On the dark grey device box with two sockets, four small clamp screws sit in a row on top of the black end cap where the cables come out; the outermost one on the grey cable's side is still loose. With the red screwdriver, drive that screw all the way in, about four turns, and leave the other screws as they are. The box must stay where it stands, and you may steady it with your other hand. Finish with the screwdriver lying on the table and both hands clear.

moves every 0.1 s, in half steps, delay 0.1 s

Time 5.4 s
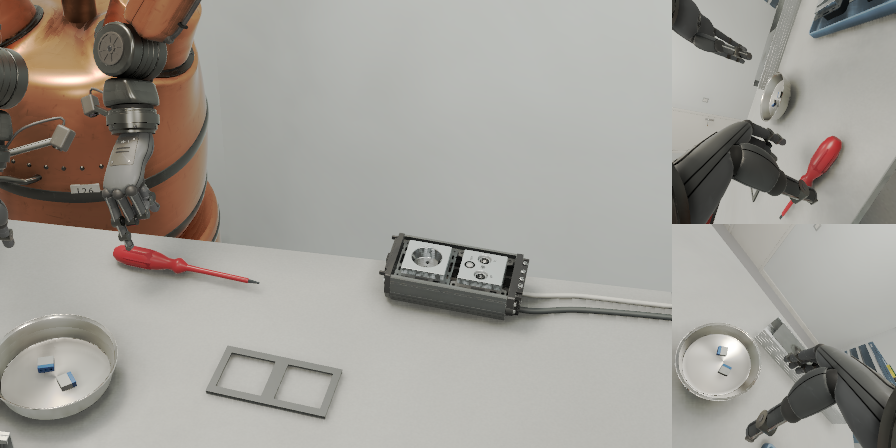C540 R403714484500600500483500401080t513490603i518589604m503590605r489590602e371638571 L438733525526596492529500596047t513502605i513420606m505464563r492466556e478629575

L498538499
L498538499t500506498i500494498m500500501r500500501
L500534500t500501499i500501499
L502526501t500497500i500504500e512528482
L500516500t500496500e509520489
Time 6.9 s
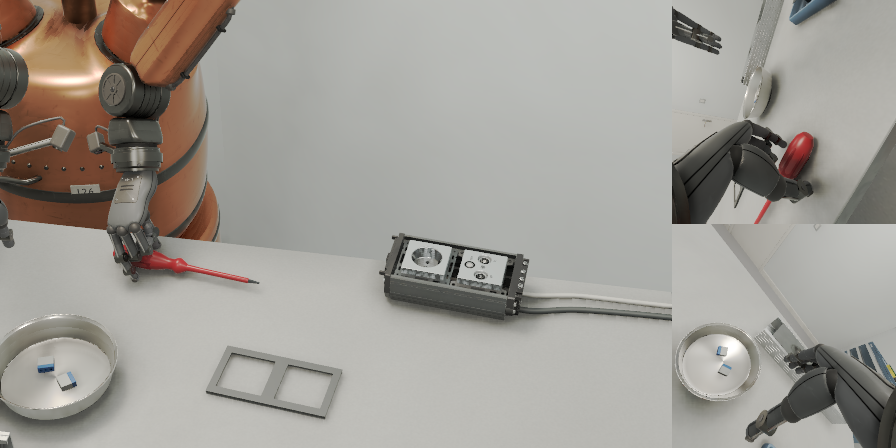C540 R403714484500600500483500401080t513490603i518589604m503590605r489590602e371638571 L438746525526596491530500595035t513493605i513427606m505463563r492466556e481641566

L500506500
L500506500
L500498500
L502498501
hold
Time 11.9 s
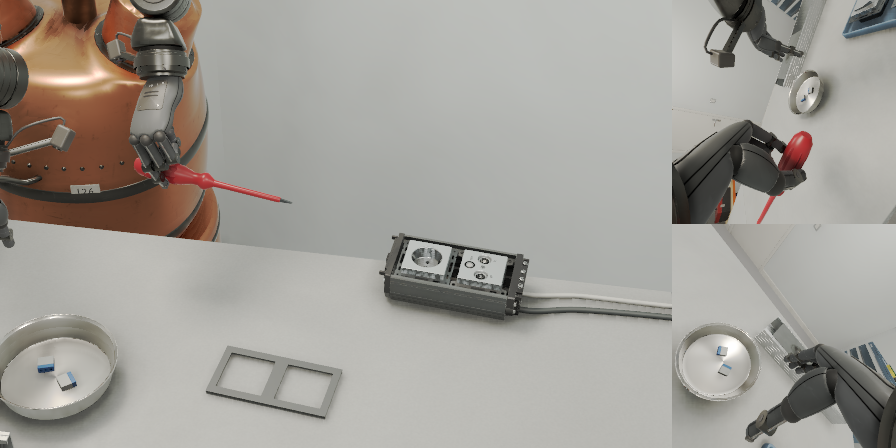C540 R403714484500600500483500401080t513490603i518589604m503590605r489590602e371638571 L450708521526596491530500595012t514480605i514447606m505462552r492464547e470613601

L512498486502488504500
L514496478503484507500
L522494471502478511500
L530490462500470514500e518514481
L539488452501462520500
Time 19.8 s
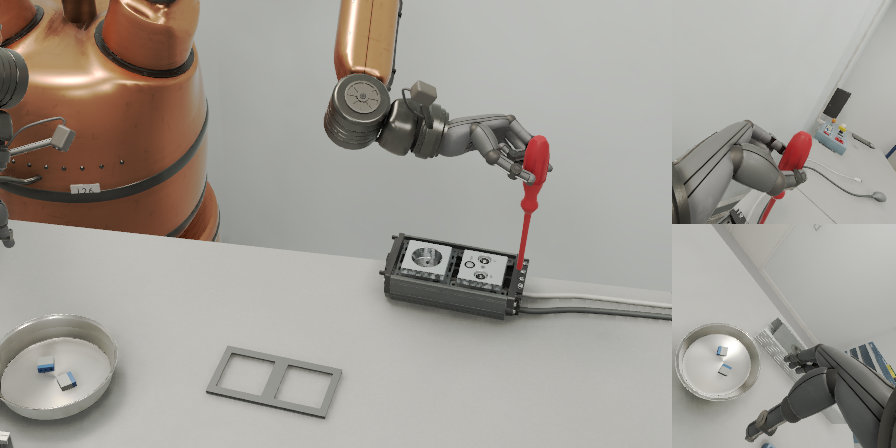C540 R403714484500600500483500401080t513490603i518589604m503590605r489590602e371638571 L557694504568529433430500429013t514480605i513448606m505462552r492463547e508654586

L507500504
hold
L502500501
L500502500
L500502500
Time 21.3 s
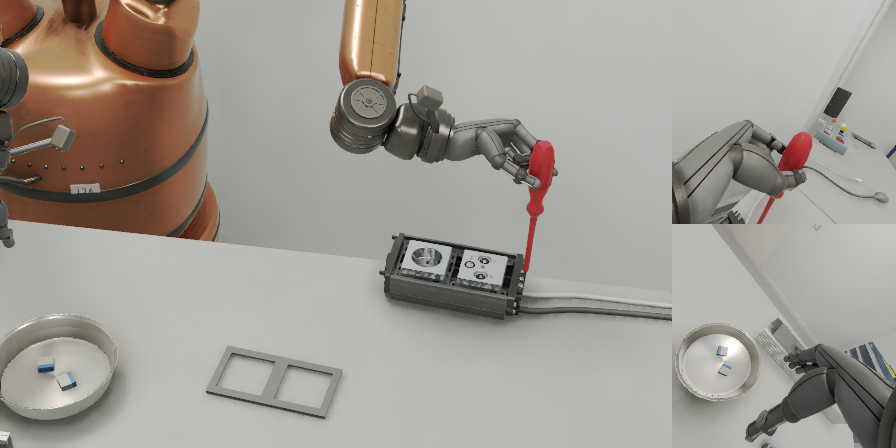C540 R403714484500600500483500401080t513490603i518589604m503590605r489590602e371638571 L559696504568529433430500429013t513480605i513448606m505462552r492463547e508655586

hold
L500502500
hold
L500500500
L502500501
L502502501
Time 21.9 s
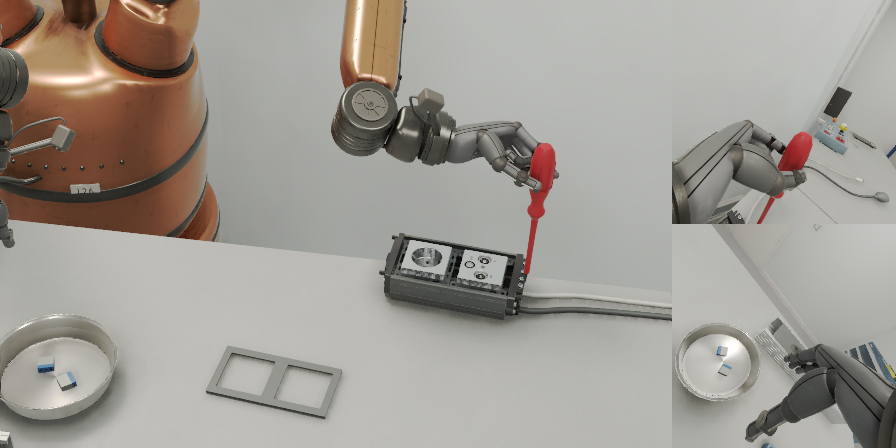C540 R403714484500600500483500401080t513490603i518589604m503590605r489590602e371638571 L560697504568529433430500429013t513480605i513448606m505462552r492463547e508655586

hold
L500500500
hold
hold
L499494502t500479494i504521491
L499490502t499481495i503519492
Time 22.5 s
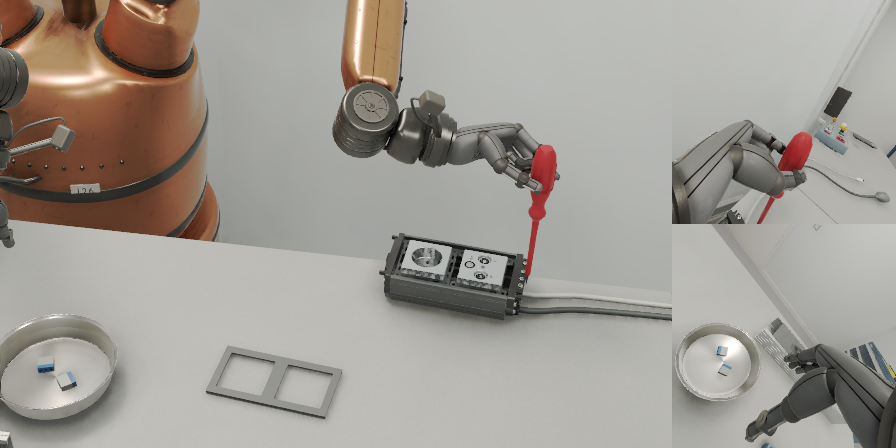C540 R403714484500600500483500401080t513490603i518589604m503590605r489590602e371638571 L560697504568529433430500429013t513480605i513448606m505462552r492463547e508655586

L500488500t499482495i503518493
L498488499t500483496
L495490497t502483496i503517494
L492492494t503484496i503516494
L491496492e501508496
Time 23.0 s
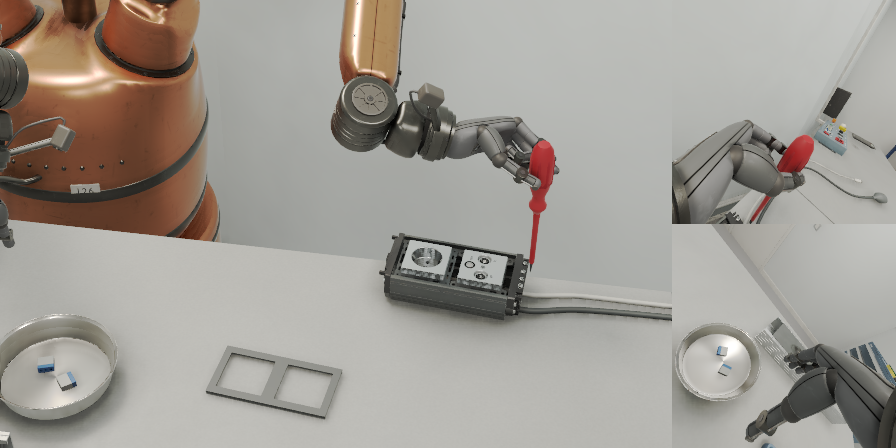C540 R403714484500600500483500401080t513490603i518589604m503590605r489590602e371638571 L559695503568529433430500429013t511481605i513448606m505462552r492463547e508654585

L493498493
L496500495
L496500495i502515495
L497500498t503484496
hold
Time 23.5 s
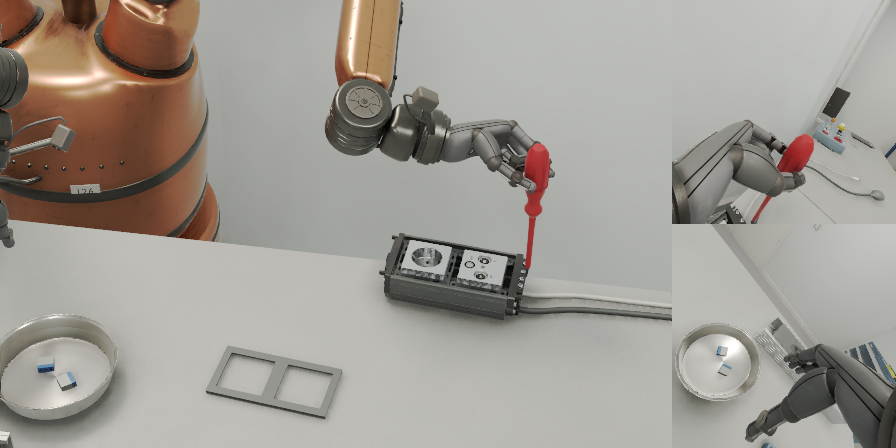C540 R403714484500600500483500401080t513490603i518589604m503590605r489590602e371638571 L558695501568529433430500429013t511481605i513448606m505462552r492463547e508656584

hold
L498500499
L496500495
L494498494
L494498494
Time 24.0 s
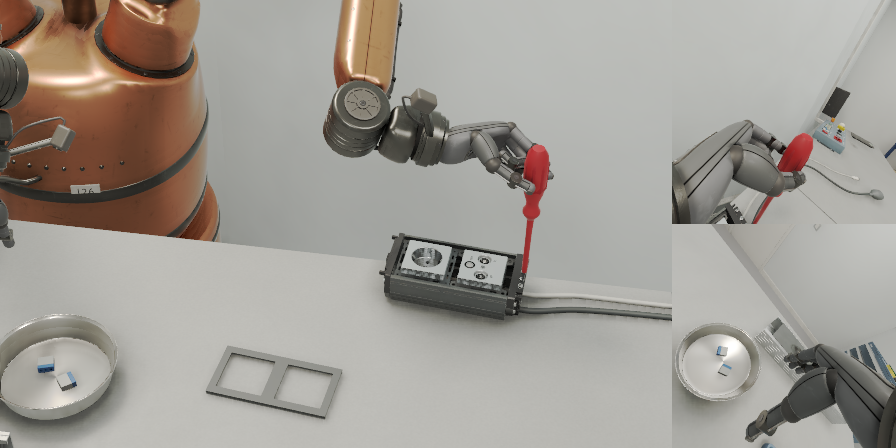C540 R403714484500600500483500401080t513490603i518589604m503590605r489590602e371638571 L557695500568529433430500429013t512481605i513448606m505462552r492463547e507656583

L494500494
L494500494
L496500495
L497498498
L498498499
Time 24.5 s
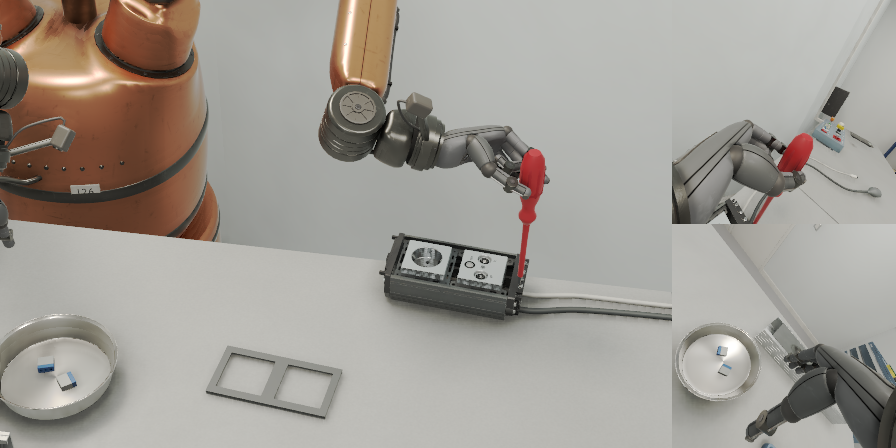C540 R403714484500600500483500401080t513490603i518589604m503590605r489590602e371638571 L556695499568529433430500428013t512481605i513448606m505462552r492463547e507657582

L498498499
hold
hold
L502498504
L506500509
L504504508
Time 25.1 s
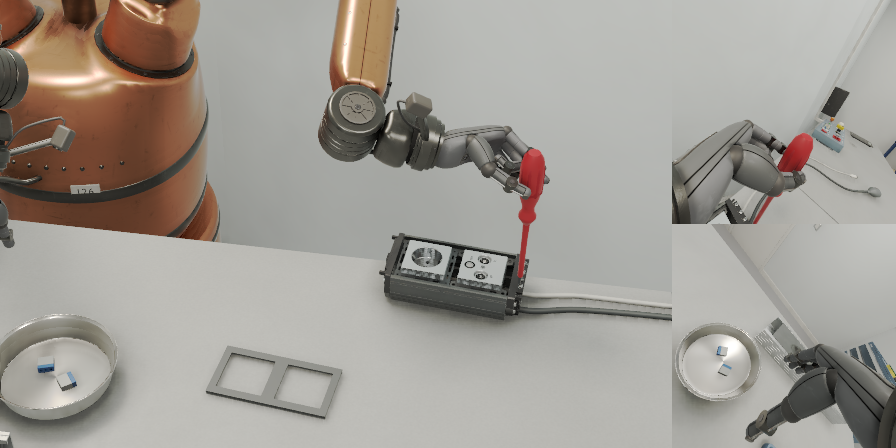C540 R403714484500600500483500401080t513490603i518589604m503590605r489590602e371638571 L556695499568529433430500429013t512481605i513448606m505462552r492463547e507657583

L501506503
L500504500
hold
hold
L500502500t503482496i503517494
L500504500t504477493i504522491
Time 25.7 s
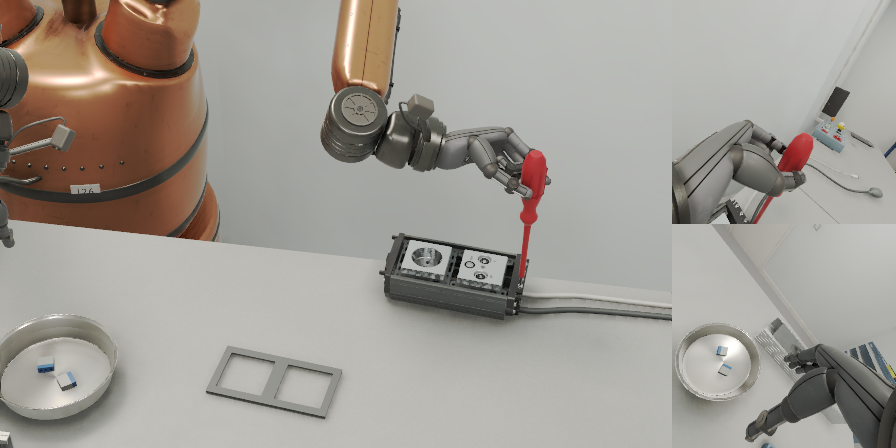C540 R403714484500600500483500401080t513490603i518589604m503590605r489590602e371638571 L556696500568529433430500429013t513481605i513448606m505462552r492463547e507657582

L499506502t504476493
L499508502500502500500
L501508503502508501500t502476493
L501506503502516501500
L502506504500524500500
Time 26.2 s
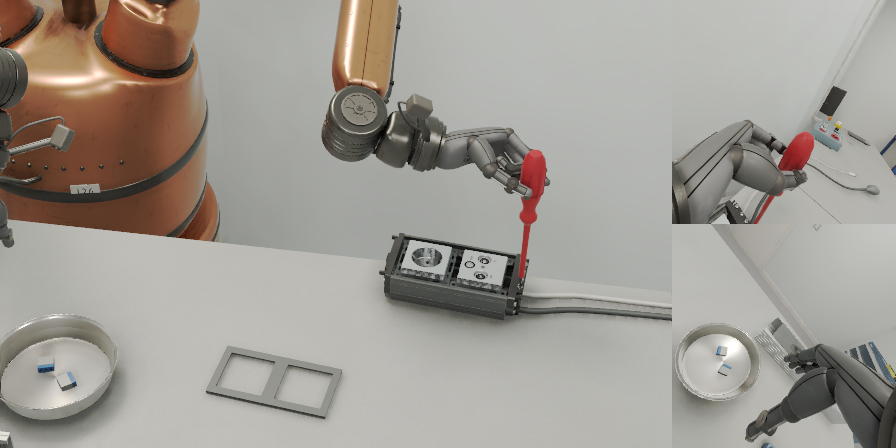C540 R403714484500600500483500401080t513490603i518589604m503590605r489590602e371638571 L556696500566529430427500431013t514481605i513448606m505462552r492463547e508657583

L502506504499530502500
L504506505501534503500
L503506507502536501500e512482551
L503506507500540500500
L506506506500542500500
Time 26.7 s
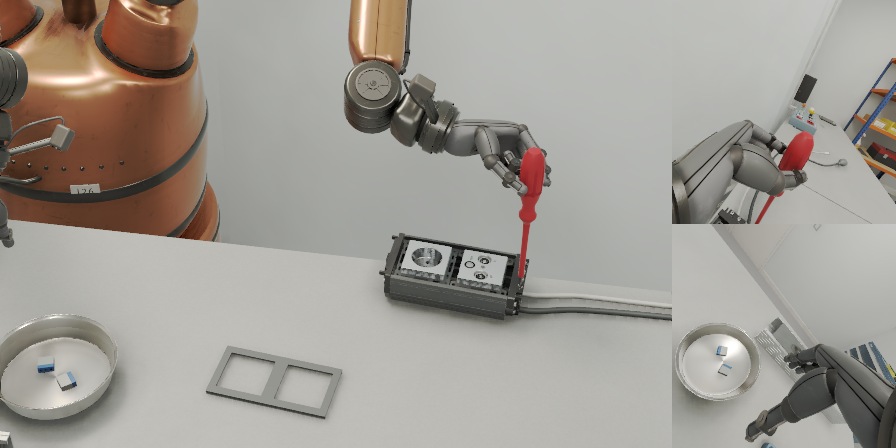C540 R403714484500600500483500401080t513490603i518589604m503590605r489590602e371638571 L556697501539529412409500459006t514476604i514453604m505462552r492463547e511650598

L507502504500544500500t500480493i503518492
L507500504502546501500
L508500506502546501500
L509500504500546500500t499483494
L508500503498546499500
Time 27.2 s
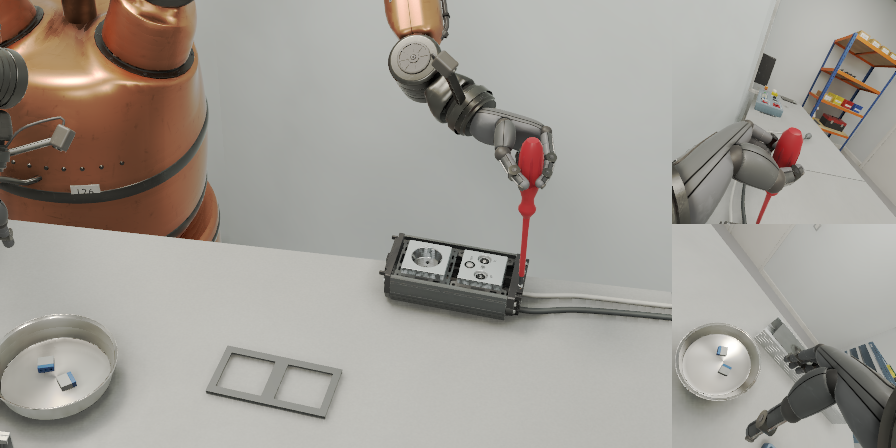C540 R403714484500600500483500401080t513490603i518589604m503590605r489590602e371638571 L557697501503530405400500496003t515474604i515455604m505462551r492463547e513649608

L509500504500544500500
L512500503500542500500
L511498502498542499500
L512500503498540499500
L512500503500538500500
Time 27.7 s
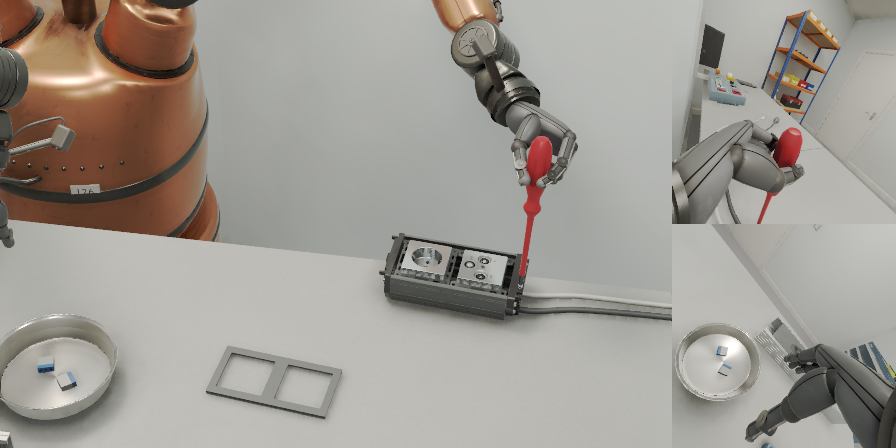C540 R403714484500600500483500401080t513490603i518589604m503590605r489590602e371638571 L558697502462529412408500540003t515474604i515455604m505462551r492463547e522673622

L509498501500534500500
L506498499500530500500
L504500501498526499500
L504500501498520499500
L503500499500512500500
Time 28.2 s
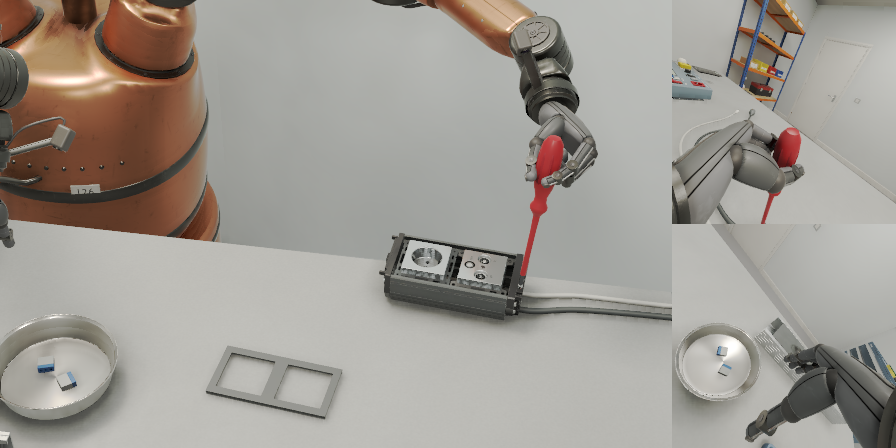C540 R403714484500600500483500401080t513490603i518589604m503590605r489590602e371638571 L560698503440529425422500562003t516474604i515455604m505462551r492463547e523688615

L498498499
hold
hold
L497500501t499478491i502519490
L494500501t502468484i505527483m500501502
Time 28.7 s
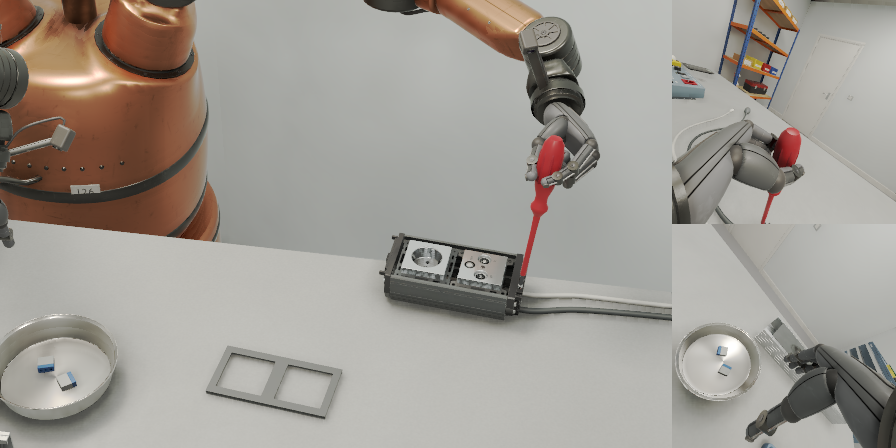C540 R403714484500600500483500401080t513490603i518589604m503590605r489590602e371638571 L559698503439529426423500564003t516474604i515455604m505462551r492463547e523688614

Lt502467483i505528481
L498500499t501473488i504523487m500500501
Lt500491498i501508497
Lt500502500i501498500m500500501
Lt500503500i501497500
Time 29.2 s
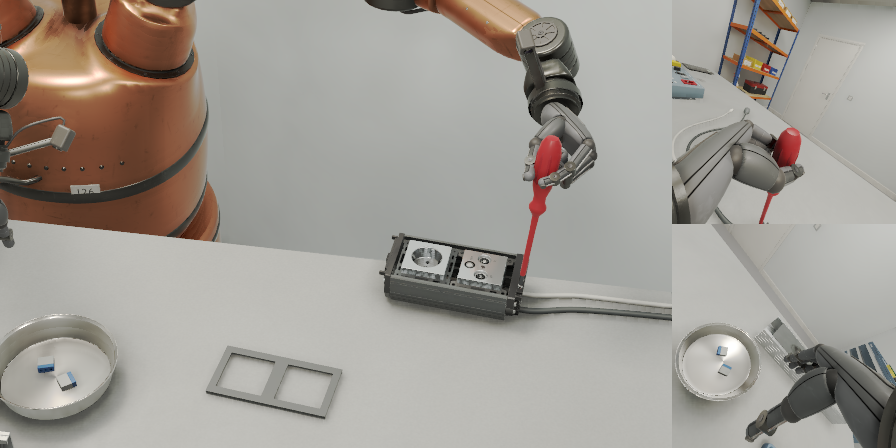C540 R403714484500600500483500401080t513490603i518589604m503590605r489590602e371638571 L559698502439529426423500564005t516475604i515454604m505461551r492463547e523688615

Lt500504500i501495500
Lt498506500i499489501m500501504r500502503
Lt497506500i498488501m500502508r500502505
Lt497502500i497492501m500502508r500502506
Li498497501m500501507r500501505
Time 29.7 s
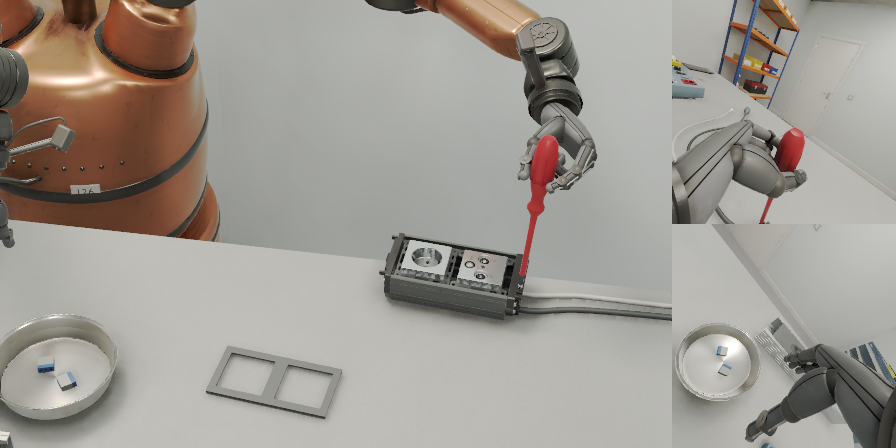C540 R403714484500600500483500401080t513490603i518589604m503590605r489590602e371638571 L559698502439529426423500564017t514482604i514442605m505463558r492466551e523688615

Lm500500504r500501504
hold
L498498499m500500502
L497498498
L494498494
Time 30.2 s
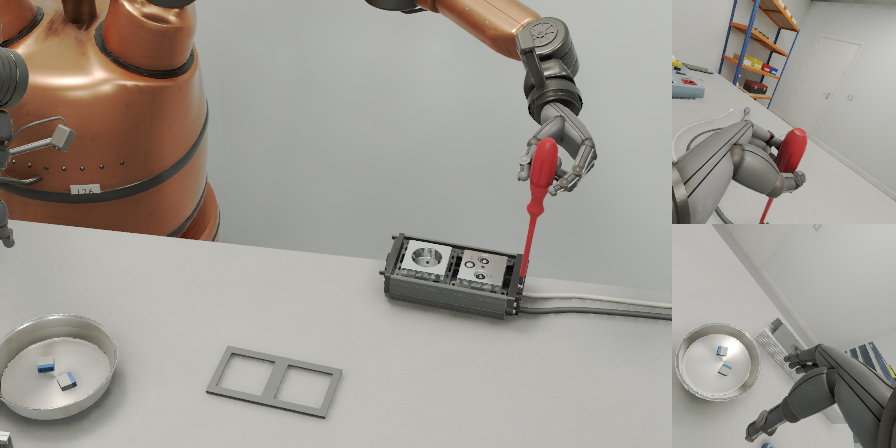C540 R403714484500600500483500401080t513490603i518589604m503590605r489590602e371638571 L558698502439529426423500564016t513481604i513441606m505464562r492467555e523688615

L493500493
L493500493500498500500
L494498494500494500500
L497494498501482498500
L496492499501466498500
